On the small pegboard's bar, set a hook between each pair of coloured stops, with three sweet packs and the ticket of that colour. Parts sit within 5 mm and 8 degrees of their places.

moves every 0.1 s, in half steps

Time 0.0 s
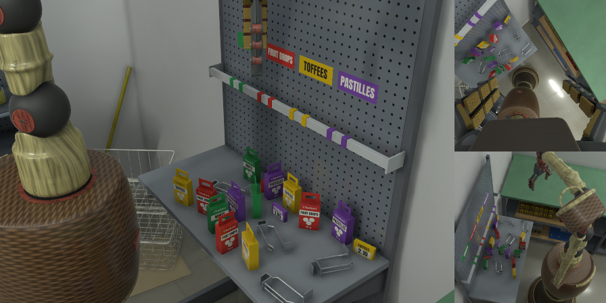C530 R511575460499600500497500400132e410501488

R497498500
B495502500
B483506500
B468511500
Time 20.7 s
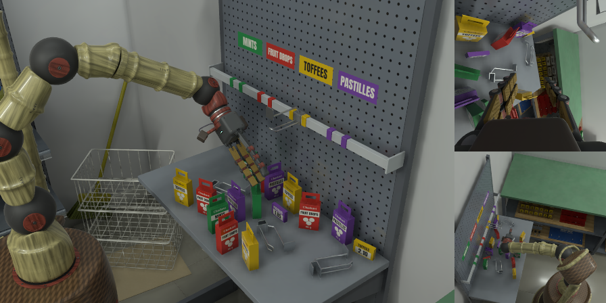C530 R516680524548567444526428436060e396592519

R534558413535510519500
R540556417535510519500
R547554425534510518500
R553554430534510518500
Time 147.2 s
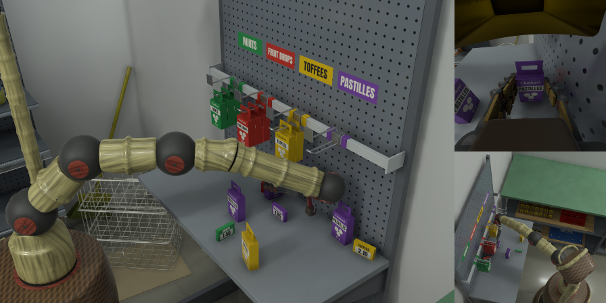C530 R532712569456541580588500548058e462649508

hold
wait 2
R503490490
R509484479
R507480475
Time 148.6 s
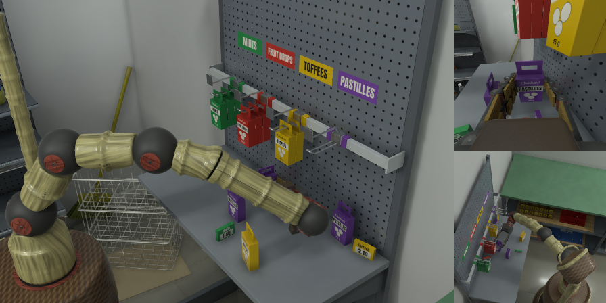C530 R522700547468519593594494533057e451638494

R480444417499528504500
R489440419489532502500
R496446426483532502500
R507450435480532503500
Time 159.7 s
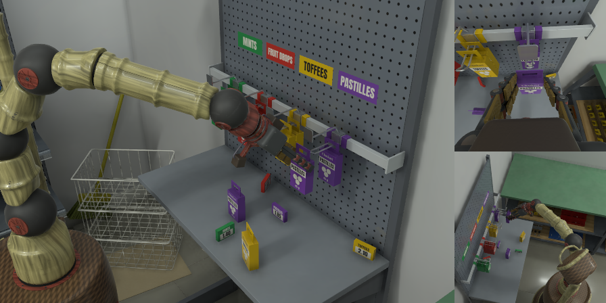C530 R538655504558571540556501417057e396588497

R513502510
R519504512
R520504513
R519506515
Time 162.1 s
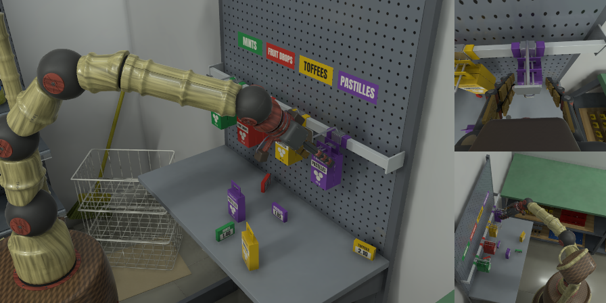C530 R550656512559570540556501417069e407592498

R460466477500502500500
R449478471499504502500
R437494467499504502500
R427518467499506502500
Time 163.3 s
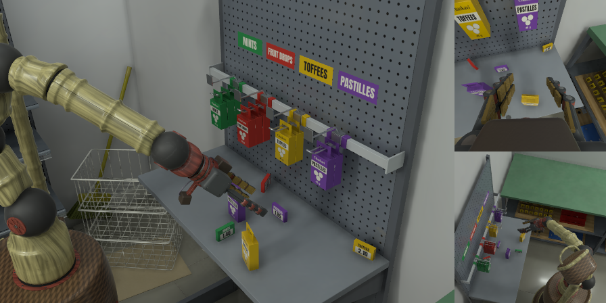C530 R508681495564571528538501408073e373588502

R427576480500512500500
R436568484500510500500
R445556486500510500500
R461540488
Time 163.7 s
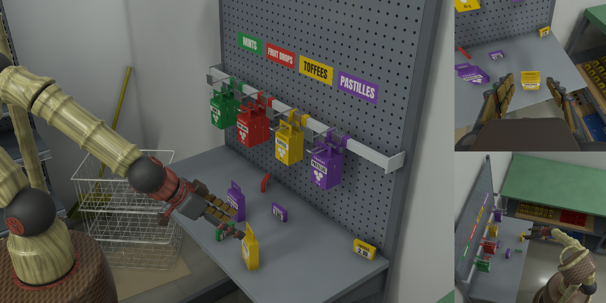C530 R496694492567571523532501405073e364592504

R475526493500504500500
R488512496
hold
hold
hold
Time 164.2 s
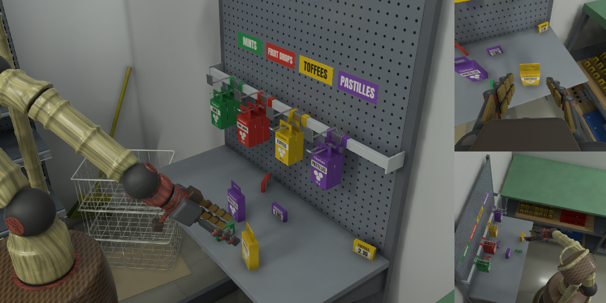C530 R494697491567571522530501405073e363594505

R508506503
R516516505
R527526508
R530528507
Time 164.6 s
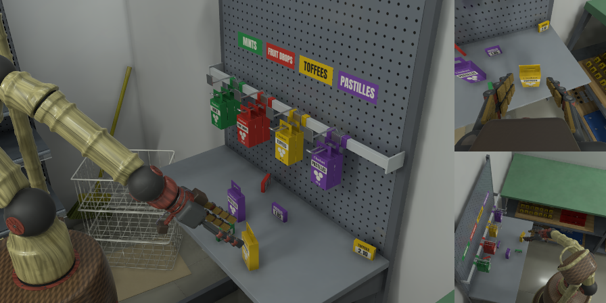C530 R497701492567571522531501405073e367595503

R530530507
R527526508500500500482
R522520507
R516516505
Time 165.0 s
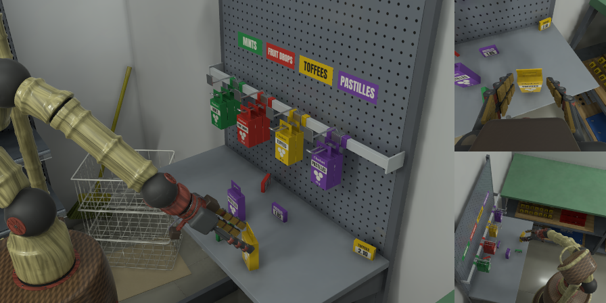C530 R503707494567571522531501405073e374597501

R506508502
hold
hold
R498496499
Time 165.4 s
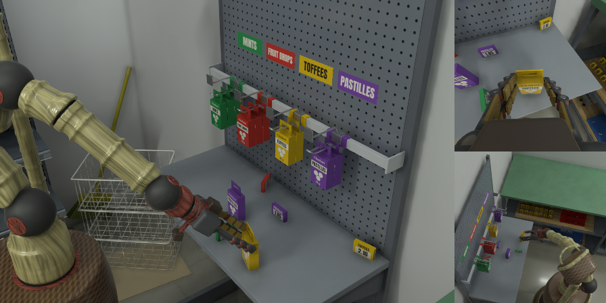C530 R504708495567571522531501405057e375598501

hold
hold
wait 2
R494484498
R490470497
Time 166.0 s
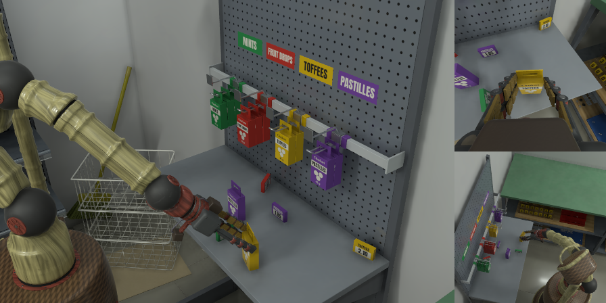C530 R504708494567571522531501405057e375598501

R488454499
R489446504500498500500
R495432516501496498500
R500424530501494498500
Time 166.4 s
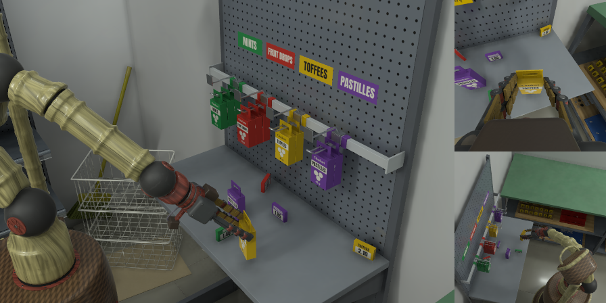C530 R502697496567571523532501405057e370593503

R506418545503492500500
R514416558504490498500
R519420565504488498500
R521422571501486498500
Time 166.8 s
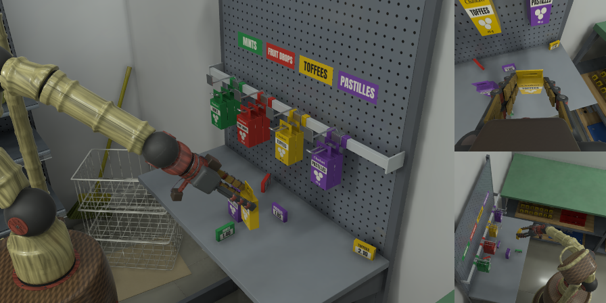C530 R505681507566570528538502407057e366589504

R526424572500484500500
R529426575500484500500
R530430573500484500500
R531432571500484500500
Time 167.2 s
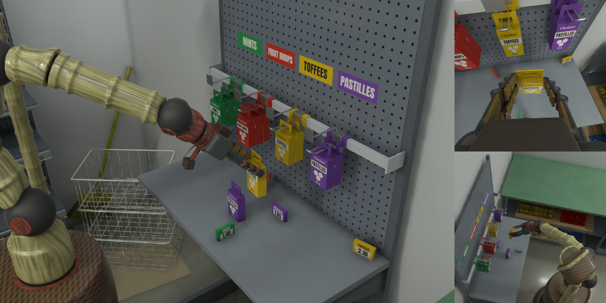C530 R511667522562571534547501412057e368585504

R527440563500486500500
R523450553500488500500
R515464536500492500500
R510476523500494500500
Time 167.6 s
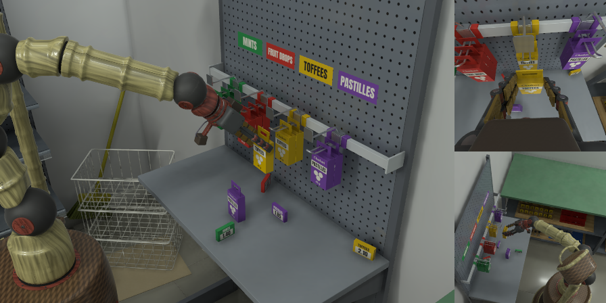C530 R516657534558572538554501416057e373584504

R504486511
hold
hold
hold
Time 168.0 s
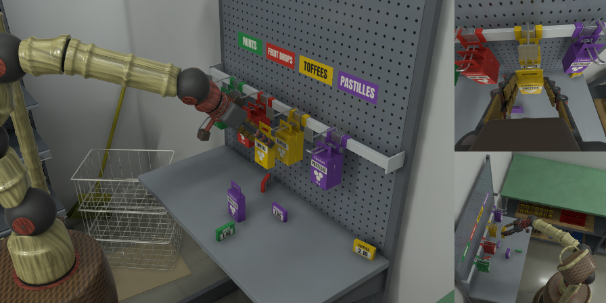C530 R517656535558572539556501417057e375584504

R506498502
R516502509501500498500
R522506514
R520508513
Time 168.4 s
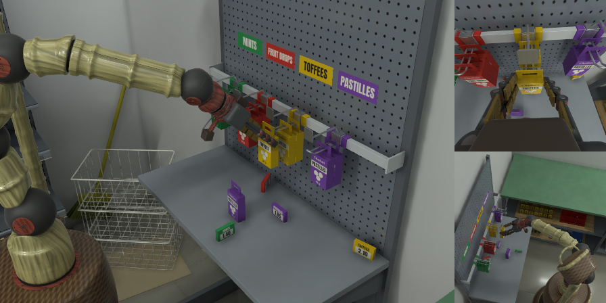C530 R520657537558571540556501417057e378584505

R520508513
R520508513
R520506510
R515504506
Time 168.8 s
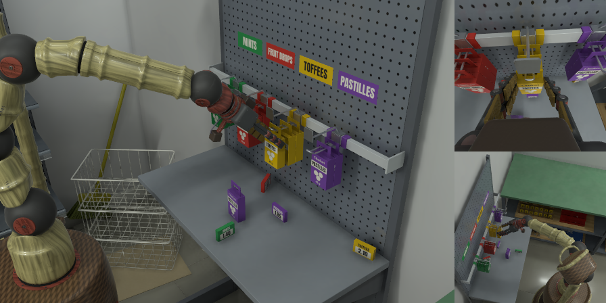C530 R525659540558571540556501417057e383585505

R508498503
hold
hold
hold
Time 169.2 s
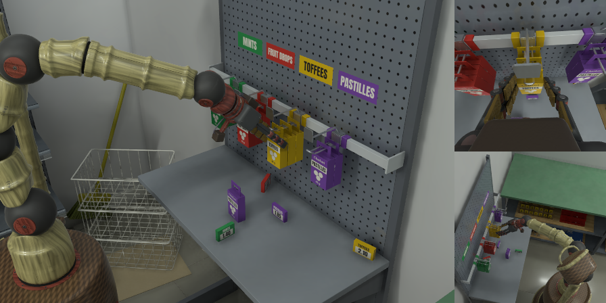C530 R526659541558571540556501417057e384585505

R498496496498500499512
hold
R498496499
hold
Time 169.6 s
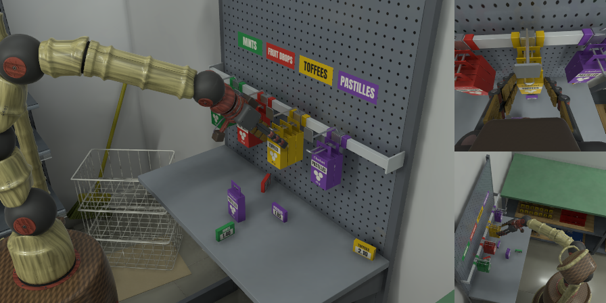C530 R526659541558571539556500417065e384585505

hold
hold
R495496496
R489486492
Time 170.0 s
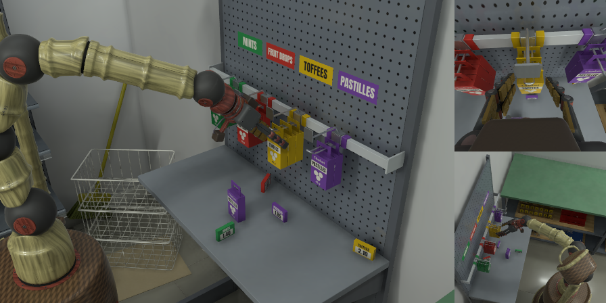C530 R526659541558571539556500417069e384585505

R480476487500500500504
R469466481
R461466478
R451478478499500504500
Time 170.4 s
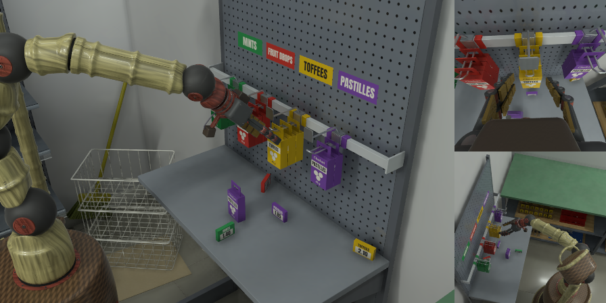C530 R519654537558571539556500417072e377584505

R440498482496502509500
R433528489492502514500
R430552497491504518500
R432574504490504520500
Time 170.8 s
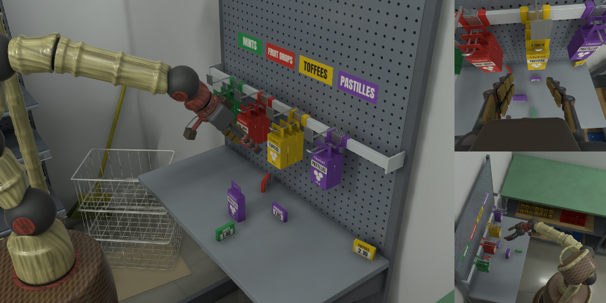C530 R506661536552579534553501416073e369583504

R436584509487504520500
R440592512487502520500
R446590515488502519500
R456584515490502517500
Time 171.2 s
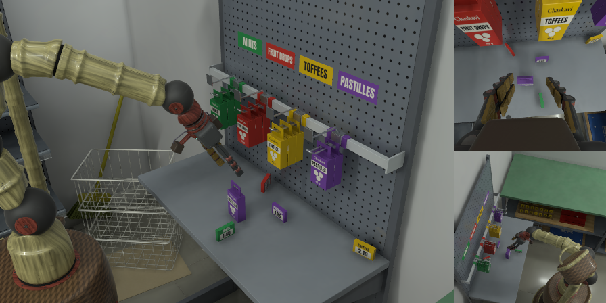C530 R495680538541587526552501414073e368583504

R465570513492502514500
R474550511494500511500
R481530505
R490512500499500502500
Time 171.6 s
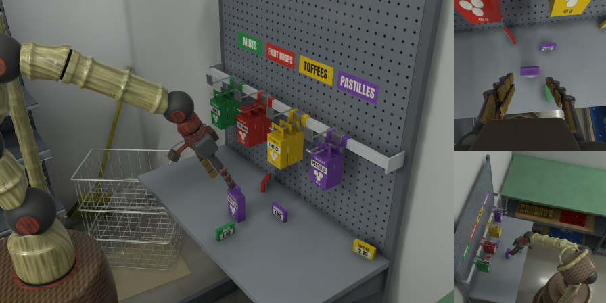C530 R490690541536591522551501414073e372584505

hold
R498498499
hold
hold
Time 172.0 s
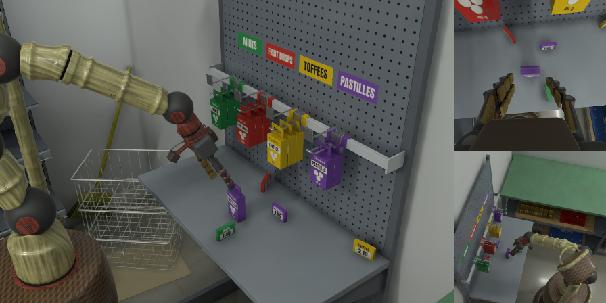C530 R490690541536591522551500414073e372584505

hold
R504510501
R509524504
R514538508
R516540509500500500500
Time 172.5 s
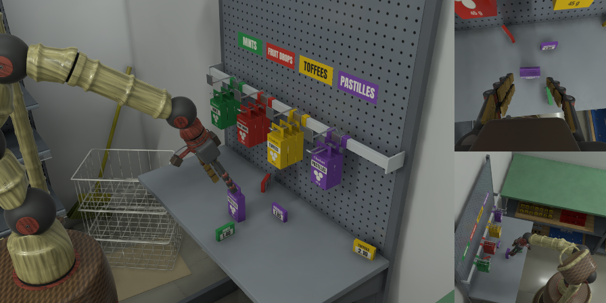C530 R492695542536591522551500414073e376585506

R516542509
R514538508500500500482
R511532506
R509522504
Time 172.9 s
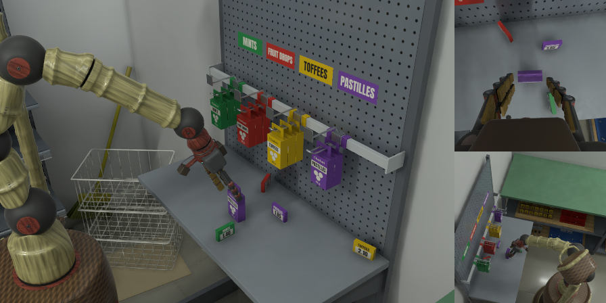C530 R495704544535591521551500414073e383587508

R504512501
R500502500
hold
hold
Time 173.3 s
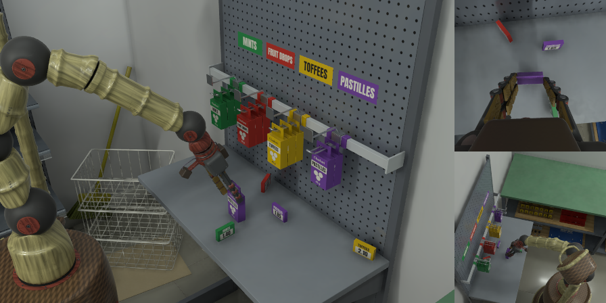C530 R496706544535591521551500414057e385587509

hold
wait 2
R495482496
R495468494
R497456490
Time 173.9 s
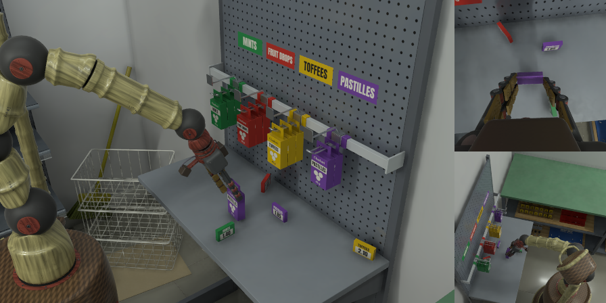C530 R496703544536591521551500414057e383587508

R502454487
R513442477502498501500
R521434466
R535428451502498501500
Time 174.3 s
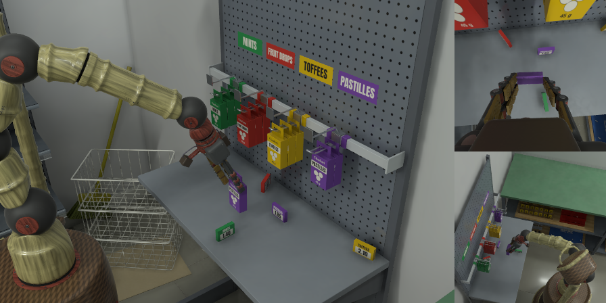C530 R498692540535591523552501414057e380585507

R546430442500498500500
R555434434500496500500
R558438431
R559442429498496499500
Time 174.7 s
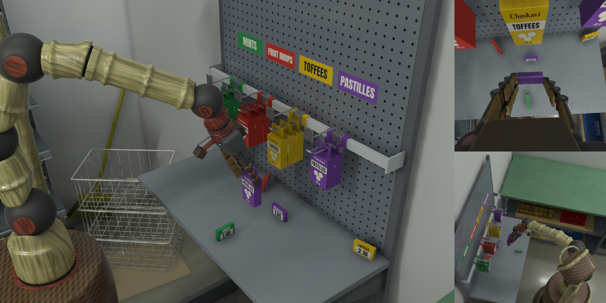C530 R509679527534591524554502416057e386585505

R559444429
R561442433498498499500
R564440436498498499500
R565438441
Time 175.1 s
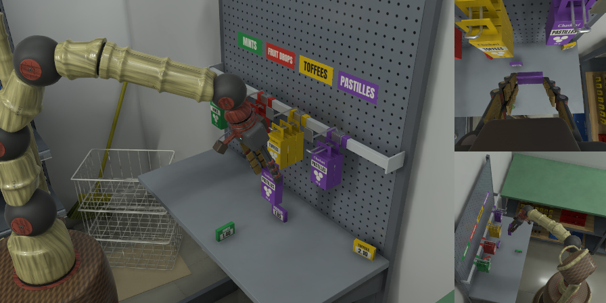C530 R522668514533591524556502417057e396586502

R563436447
R557440461500500497500
R549446472
R534460485
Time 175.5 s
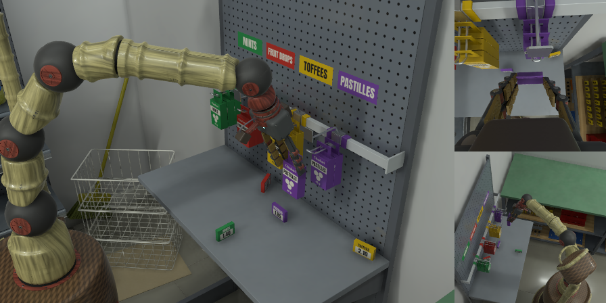C530 R535656505533591524557501418057e407588499

R522472491500502497500
R510486497
hold
hold
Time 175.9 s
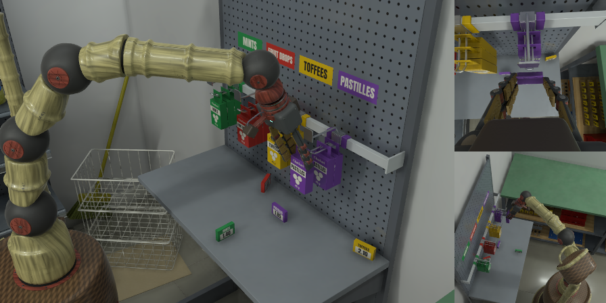C530 R538653504534591524556501417057e410589499

R497496498
R498496499
R506500502
R516504509
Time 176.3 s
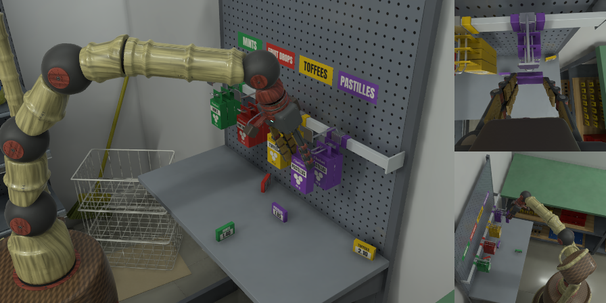C530 R539653505534591524556501417057e410589499

R520506513
R521508516
R521508516
R520508513
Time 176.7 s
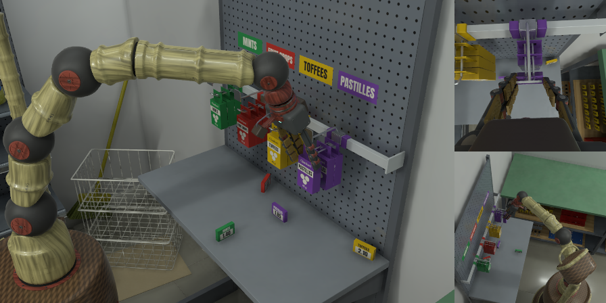C530 R544656508534591523556501417057e415591500

R520506510
R514504508
R506500505
R500496500
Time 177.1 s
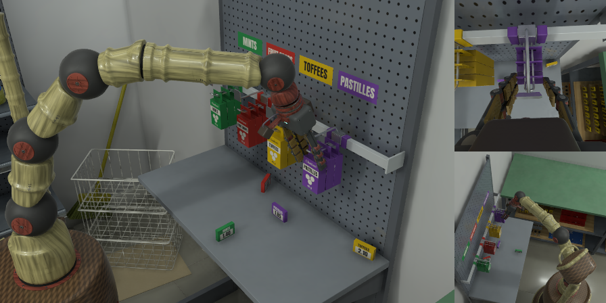C530 R547657510534591523556500417057e418593500

hold
hold
R498496499500500500512
hold
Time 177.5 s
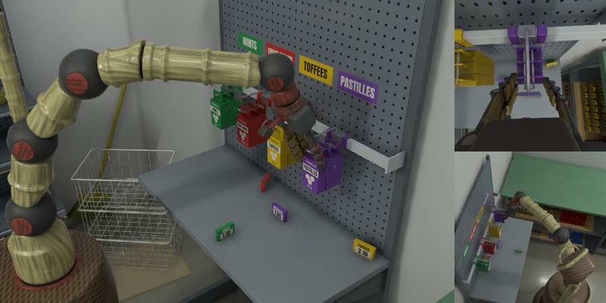C530 R547657510534591523556500417057e418593500

hold
hold
hold
hold
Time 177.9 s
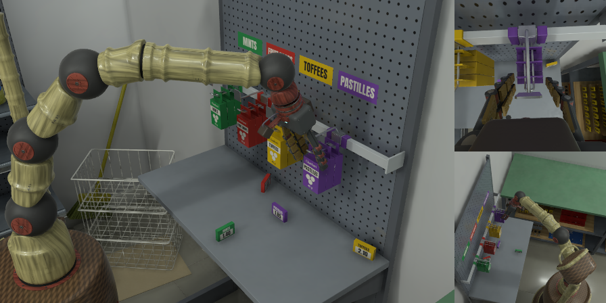C530 R547657510534591523556500417069e418593500

R497496498
R492484494
R486470492500500500505
R481456488501500498500
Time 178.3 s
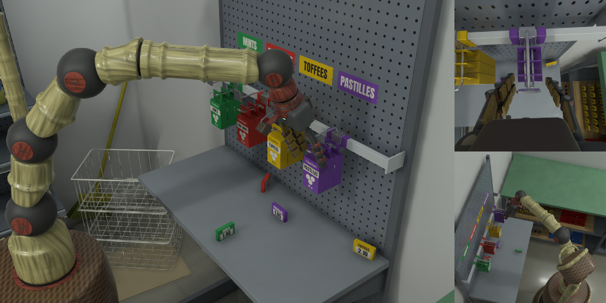C530 R546653509534591523556500417069e417592500

R474456488
R461468488505500496500
R451486495507500490500
R445512503511500486500
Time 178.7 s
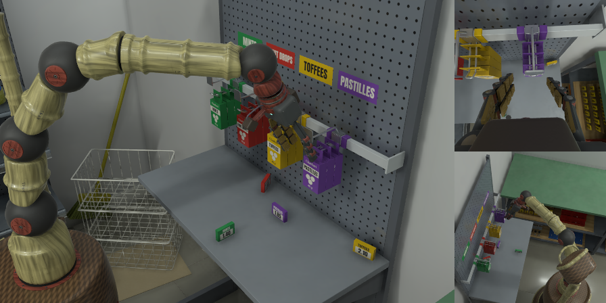C530 R538649508539588527556501417074e408588499

R444536515513498482500
R448564526515498481500
R456580535514498478500
R464592541512500481500
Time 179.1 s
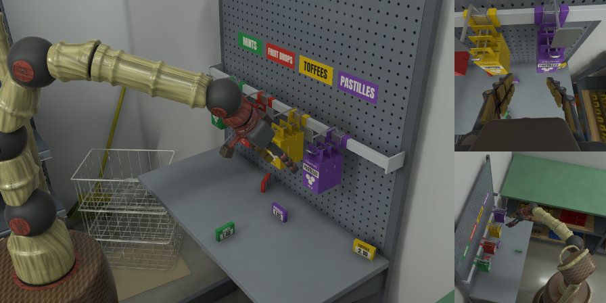C530 R528663514551578536557501418074e393585500

R472594544509500484500
R481596545508500489500
R485596546506500492500
R489598547504500495500
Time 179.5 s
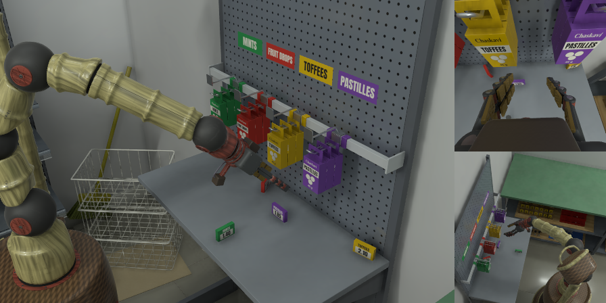C530 R524683523557573539556501417074e390588502

R493596550502500497500
R495594549502498497500
R497592548
R497584543501500498500
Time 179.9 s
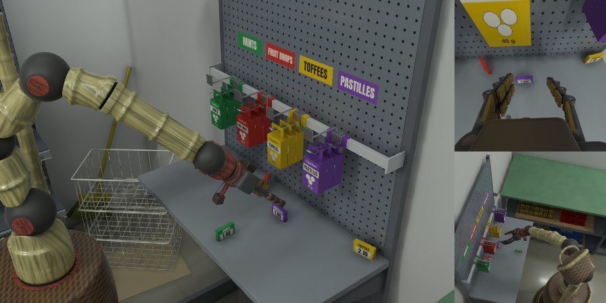C530 R524703533557571540557501418074e395595504

R499568537
R498548526
R500528517
R498512509
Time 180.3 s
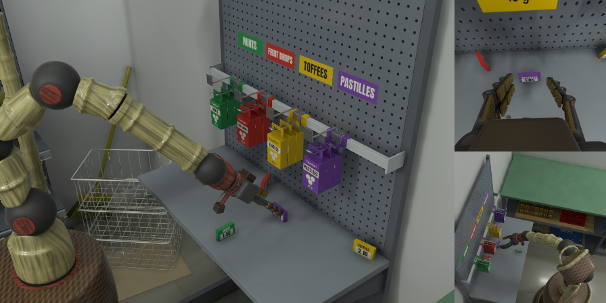C530 R524713538558571540556501417074e399601506

hold
hold
hold
R506508505
R517520510
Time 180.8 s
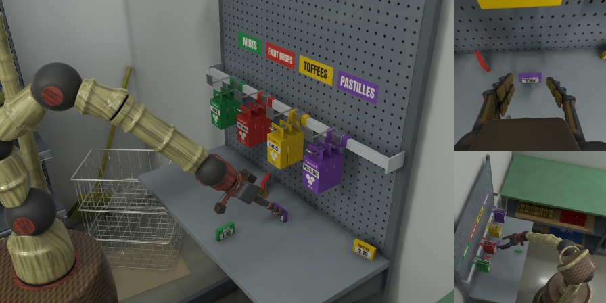C530 R525715539558571540556501417074e400602506

R525530517
R527530518500500500481
R522524514
R516518512
